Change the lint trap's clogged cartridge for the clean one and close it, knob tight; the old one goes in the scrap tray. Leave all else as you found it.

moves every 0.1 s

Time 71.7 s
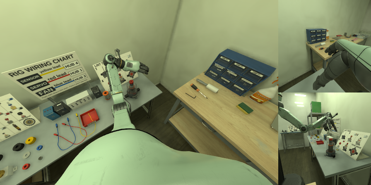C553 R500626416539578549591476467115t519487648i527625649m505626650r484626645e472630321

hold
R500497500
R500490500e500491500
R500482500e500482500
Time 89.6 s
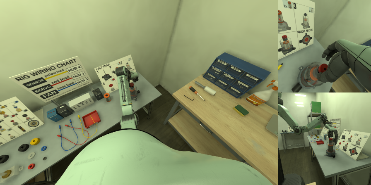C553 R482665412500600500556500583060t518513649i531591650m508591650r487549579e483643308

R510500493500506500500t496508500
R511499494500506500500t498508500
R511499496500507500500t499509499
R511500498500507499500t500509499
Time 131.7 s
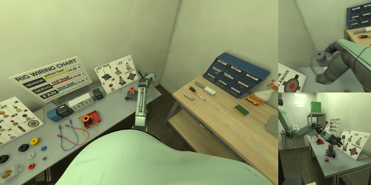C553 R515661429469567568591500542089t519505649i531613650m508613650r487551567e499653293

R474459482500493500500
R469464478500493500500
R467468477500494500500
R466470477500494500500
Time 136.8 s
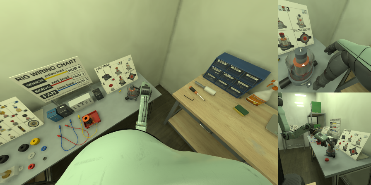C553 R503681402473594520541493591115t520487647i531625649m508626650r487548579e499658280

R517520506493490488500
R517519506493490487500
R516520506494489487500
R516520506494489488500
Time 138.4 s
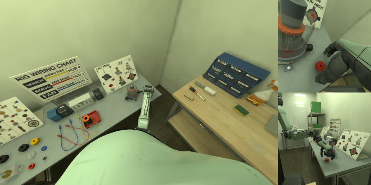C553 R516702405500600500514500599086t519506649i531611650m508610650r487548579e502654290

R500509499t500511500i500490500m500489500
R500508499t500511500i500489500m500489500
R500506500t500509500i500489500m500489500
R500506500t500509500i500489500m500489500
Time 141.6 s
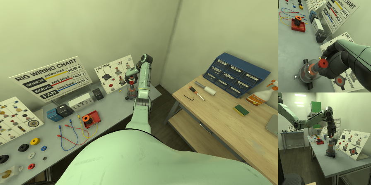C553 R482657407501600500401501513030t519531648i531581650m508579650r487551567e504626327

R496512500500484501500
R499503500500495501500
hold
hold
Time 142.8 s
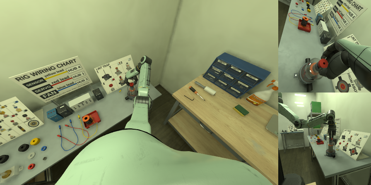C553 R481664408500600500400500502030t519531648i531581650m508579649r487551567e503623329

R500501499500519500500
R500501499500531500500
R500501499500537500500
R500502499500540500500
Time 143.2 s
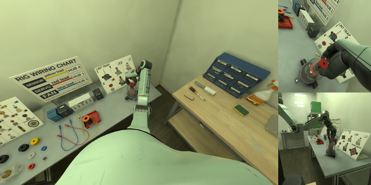C553 R481664408499600500412500547030t519531648i531581650m508579649r487551567e502634320

R500502500500541499500
R499501499501541499500
R499501499501541500500
R499501500500540500500
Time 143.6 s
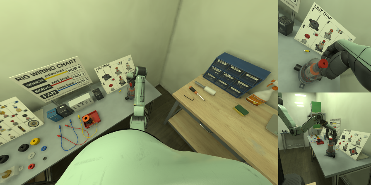C553 R481664407499600500449500586030t518531648i531580650m508579649r487551567e497645307

R499501500500539499500t503515497m500493498
R499501499500538499500
R499501500500538500500
R499501500500539499500
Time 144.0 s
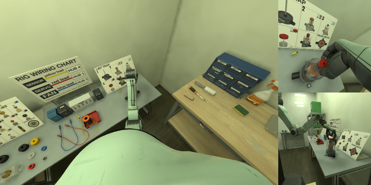C553 R481664407499600500504500600030t518531648i531580650m508579650r487551567e491648302

R499501499500539499500
R499501500500540499500
R499501500500540499500
R499501500500541499500
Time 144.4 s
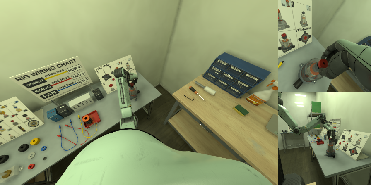C553 R481664407500600501566500575030t519531648i531580650m508579650r487551567e483645305

R499501500499542499500
R499501500499542500500
R499501500500541500500
R499501499500529499500
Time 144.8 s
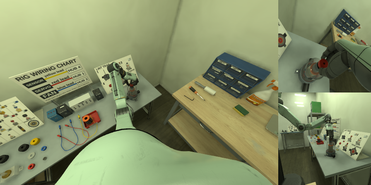C553 R481664407500600501597500524030t519531648i531581650m508579650r487551567e475636316

R499501499499513499500
hold
hold
R504501503t502510498i499495499m500495499
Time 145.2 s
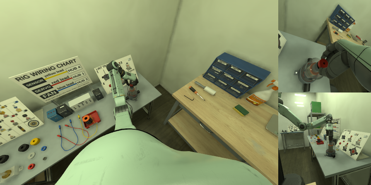C553 R481664407500600500598500519030t519531648i531581650m508579650r487551567e474633318

R508501507t500502500i500499500m500499500
R511501510t500501500i500501500m500501500
R513502513t501502499i500503500m500502500
R513503514500497500500t502505499i500503500m500503500
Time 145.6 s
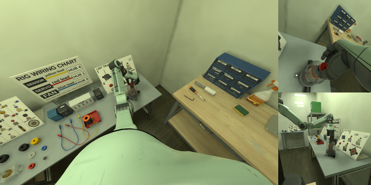C553 R484664411500600500598500519040t517521649i531581650m508579650r487551567e476631321

R513502512500495500500t502508499i500503500
R512501509501494499500t500508499i500504500m500504500
R512501506501494499500t498506499i500507500m500509500r500498505
R510501504500493500500t496503499i500508500m500510500r500498506
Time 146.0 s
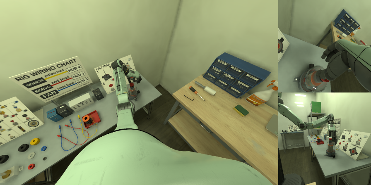C553 R487664415500600500596500527046t523520649i531586650m508584650r487551568e478630321

R510500502500493500500r500499508
R511500500501493500500t494502499r500499507
R510500499501493500500t493503499r500499506
R509500497500493500500t491502499
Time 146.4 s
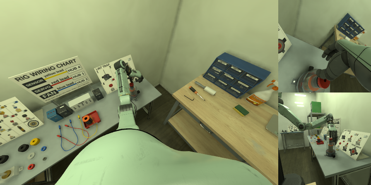C553 R491664416500600500593500537049t525523648i531592650m508592650r487548578e480632320

R509500494500493499500t489500499r500500502
R507501493500492499500t488497499
R505502492500492500500t488494500
R502502491500492500500t491491500
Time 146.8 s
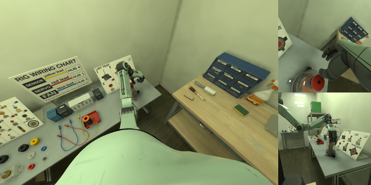C553 R494664414500600500589500546044t516528647i531592650m508592650r487549580e482636317

R500502491500493500500t494489501
R498501492500493500500t498488501
R496501492500493499500t501488501
R494501493500493499500t504489501
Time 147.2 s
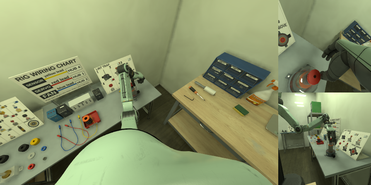C553 R494664411500600500584500554050t511522647i531592650m508592650r487549580e484640313

R493501493500493500500t506490501
R491500495500493500500t507492501
R491500496500494500500t507495501
R490500498501494500500t507498501
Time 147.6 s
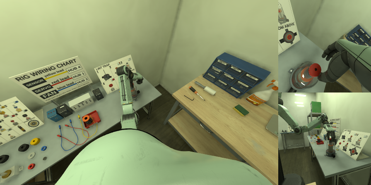C553 R491665409500600500577500563059t516514648i531592650m508592650r487549580e484643309

R489500499501494500500t507500501
R488500501500494500500t507502501
R489500502500494500500t506504501
R489500504500494500500t506505500
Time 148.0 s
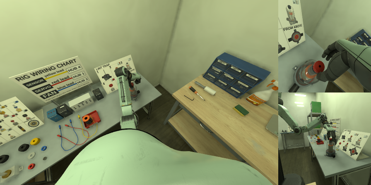C553 R486665409501600500571500571059t519514649i531592650m508592650r487549580e483644308

R490500506500494501500t505506500
R491499508500493501500t504506500
R492499509501494500500t504507500
R493499510501494500500t503508499
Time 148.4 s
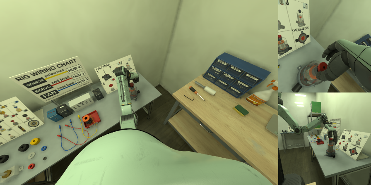C553 R482665411500600500563500578057t522515649i531592650m508592650r487549580e483643308

R494499511500494500500t502509499
R497499511500494500500t501509499
R499499512501494500500t500509499
R501499511501494501500t499509499
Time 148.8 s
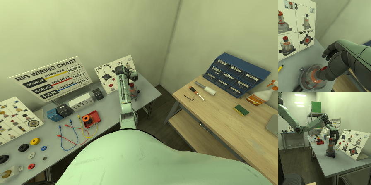C553 R481665416500600500555500583054t524519649i531592650m508592650r487549580e483642310

R503499510501493501500t497508499
R504499510501493500500t496507499
R506499509500494500500t495505499
R507499507500494500500t494503499
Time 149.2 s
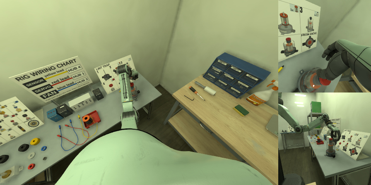C553 R482665419500600500547500588048t524524648i531592650m508592650r487549580e484640312

R508499506501493500500t493502500
R510499504501493500500t492500500
R511500501500493500500t491498500
R510501499500493500500t490495500
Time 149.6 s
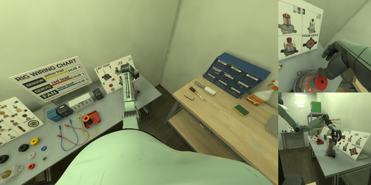C553 R484665421500600500539500592044t523529648i531592650m508592650r487549580e487640313

R509501497500493500500t490492500
R508501495500493500500t492489501
R506501493500493500500t494487501
R505501492500493500500t497485501
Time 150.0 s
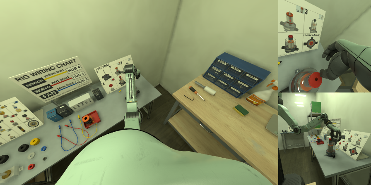C553 R487664420500600500530500595045t514528648i531592650m508592650r487549580e489641311

R503502491500493500500t500485501
R500502491501493500500t503487501
R498501491501493500500t506490501
R497500491500494500500t507493500
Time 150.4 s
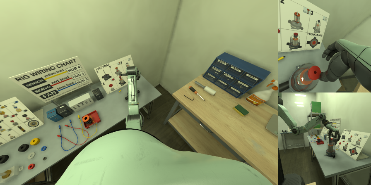C553 R488665417501600500518499598058t514515649i531592650m508592650r487549580e491644308

R496500491500494500500t507497500
R495500492500494500500t508499500
R493500492500494501500t507502500
R491500493500494501500t507503500
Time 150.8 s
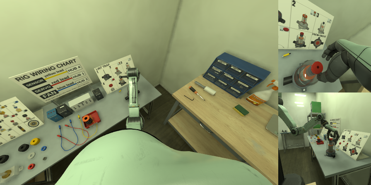C553 R486665413500600501508499600059t518514648i531592650m508592650r487549580e492646305

R490500495500494500500t506504500
R489499497500494500500t506505500
R488499498500494500500t505506500
R492499499t504507500
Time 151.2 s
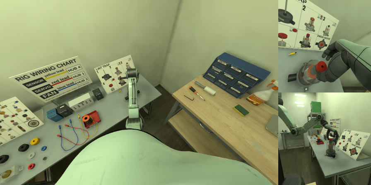C553 R482665411500600501499499600058t521515648i531592650m508592650r487549580e491647304

Rt504508500
Rt503508500
Rt502509500
hold
R498500502500499500500t501510500
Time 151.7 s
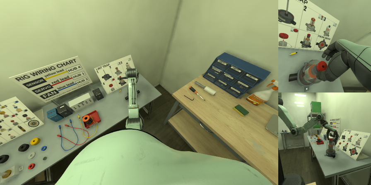C553 R481665411500600500499500600056t521516649i531592650m508592650r487549580e491647304

R494500503500497500500
R490499504500495501500t501510500
R489499505500494501500t502511499
R490500507501494500500
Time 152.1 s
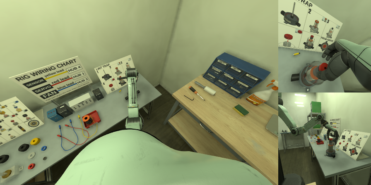C553 R478665411500600499492500600055t521517649i531592650m508592650r487549580e491646305

R490500508501494500500t501511499
R492499509500494500500t499511499
R494499510500493500500t497510499
R496499510501493500500t496507499
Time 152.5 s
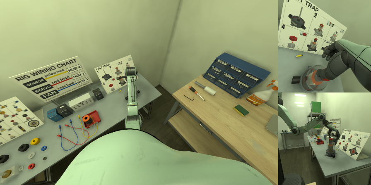C553 R475665414500600499484501599050t524523649i531592650m508592650r487549580e490644308

R498499510501494500500t495504499
R500499509500494500500t494502499
R502499509500493500500t494500499
R504499509501493500500t494498499
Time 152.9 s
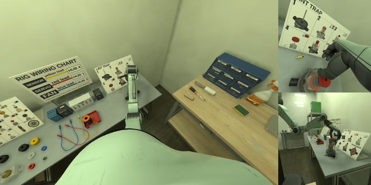C553 R473665417500600500474501597045t523528648i531592650m508592650r487549580e491642311

R506500508501493501500t493495500
R507500506500493501500t493494500
R509500505500493500500t492492500
R510500503500494500500t492490501
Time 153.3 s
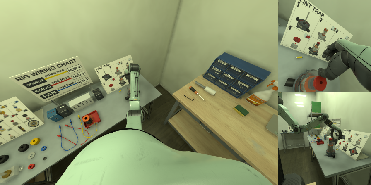C553 R474665420500600500464500593044t521529647i531592650m508592650r487549580e493639314

R511501501500494500500t493488501
R510502498500493500500t495485501
R509502496500493500500t497484501
R508502494500493501500t500484501
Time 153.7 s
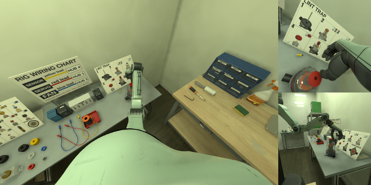C553 R477665421500600500455500590046t513527647i531592650m508592650r487549580e495638316

R507501492500493501500t503485501
R505501491500494500500t506489501
R504500491501494500500t508493501
R503500490500494500500t508497500
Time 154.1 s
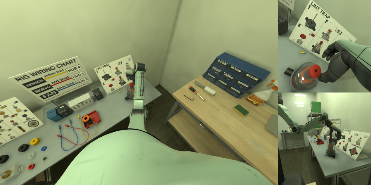C553 R480665418500600501445500584061t514512649i531592650m508592650r487549580e497639315

R501500490500494500500t508501500
R499500490500494500500t507503500
R497500490499494500500t506506500
R496500491500494500500t504507500
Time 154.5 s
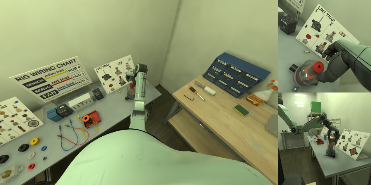C553 R480665414500600500437500578061t521512649i531592650m508592650r487549580e498640313

R495500491500494500500t503508500
R493500491499494500500t502509500
R491500493499494500500t502509500
R490500494500494500500t501509500
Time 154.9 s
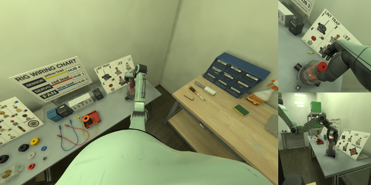C553 R478665410500600500430500571057t521515649i531592650m508592650r487549580e498641312

R489500495500494501500t501510500
R488500497500494501500t501510500
R488499500500494500500t500510499
R488499502500493500500t499510499
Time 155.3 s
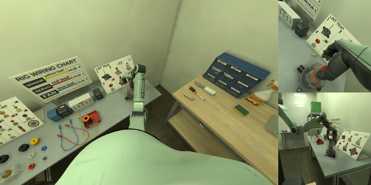C553 R474665408500600500424500565055t522518649i531592650m508592650r487549580e497641313

R489500503500493500500
R491500505500494500500t497508499
R493499506500494500500t496505499
R494499507500493500500t495503499
